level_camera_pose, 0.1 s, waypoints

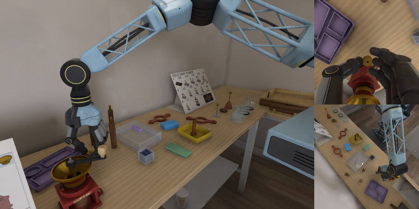R -249 355 519, -1 100 0, 100 1 6, 22, tips 0 -20 174, 30 16 176, 0 25 178, -30 16 176. Camera 467, 0 34 94, 100 1 0
R438589380499600500600501506022t500500500i500500500m500500500r500500500

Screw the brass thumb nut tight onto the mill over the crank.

R438574376500600499600500505008t500507498m500488497
